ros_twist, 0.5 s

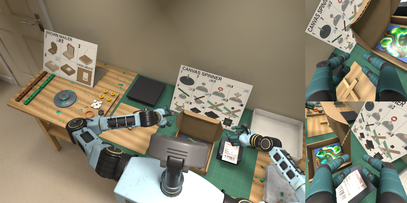R 539 -167 197, 40 67 -63, 89 -44 9, 28, tips 19 -22 131, 19 22 131, -19 22 131, -19 -22 131. L 489 168 224, 69 -20 -70, -68 -53 -52, 28, tips 18 22 131, 19 -22 131, -19 -22 131, -19 22 131. Base. Camera -227 -53 1270, 58 25 -78, 40 -92 0

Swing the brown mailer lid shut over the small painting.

right_twist: {linear: {x: 0.001, y: 0.000, z: -0.001}, angular: {x: 0.00, y: 0.00, z: 0.00}}
right_gripper: {position: 0.028}
right_thumb: {thumb_x: 0.000, thumb_y: 0.000, thumb_z: 0.000}
right_index: {index_x: 0.000, index_y: 0.000, index_z: 0.000}
right_middle: {middle_x: 0.000, middle_y: 0.000, middle_z: 0.000}
right_ring: {ring_x: 0.000, ring_y: 0.000, ring_z: 0.000}
left_twist: {linear: {x: 0.073, y: 0.007, z: -0.045}, angular: {x: -0.61, y: 0.30, z: -0.35}}
left_gripper: {position: 0.027}
left_thumb: {thumb_x: 0.000, thumb_y: 0.000, thumb_z: 0.000}
left_index: {index_x: 0.000, index_y: 0.000, index_z: 0.000}
left_middle: {middle_x: 0.000, middle_y: 0.000, middle_z: 0.000}
left_ring: {ring_x: 0.000, ring_y: 0.000, ring_z: 0.000}
cmd_vel: {linear: {x: 0.000, y: 0.000}, angular: {z: 0.000}}
